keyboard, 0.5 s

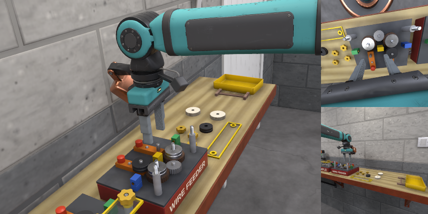R -46 343 607, 1 100 1, -43 1 -90, 53. Camera 1350, -4 42 91, 100 9 0

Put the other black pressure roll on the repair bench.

> a22 f40 s31 q1
